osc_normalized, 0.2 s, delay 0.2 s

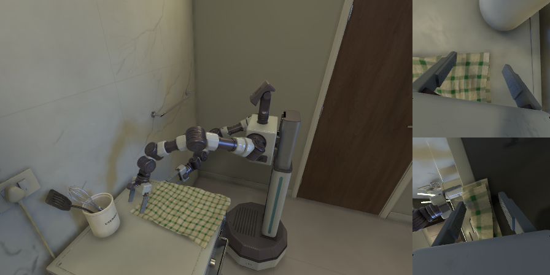R 552 368 836, 41 88 -23, -9 -21 -97, 70. L 599 621 901, 17 41 -90, 92 -39 0, 100. Camera 15 1168 1683, 30 -83 -48, -94 -33 -1

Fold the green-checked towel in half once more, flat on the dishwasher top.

[0.004, 0.006, 0.000, 0.000, 0.000, 0.000, -0.35, 0.003, 0.001, 0.002, 0.000, 0.000, 0.000, -0.93]
